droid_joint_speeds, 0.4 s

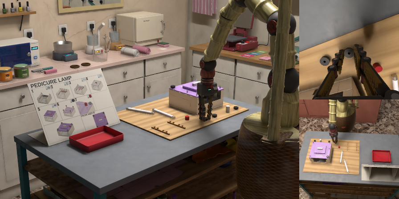R joints 15 9 43 101 0 27 10, 480 -122 33, 0 0 -100, 43 90 0, 25. Torso joints 264. Base. Camera -692 1731 844, 61 -73 -31, -77 -64 0

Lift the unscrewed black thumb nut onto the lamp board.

[0.00, 0.00, 0.00, 0.00, 0.00, 0.00, 0.00, 0.73, 0.000, 0.000, 0.000, 0.000]
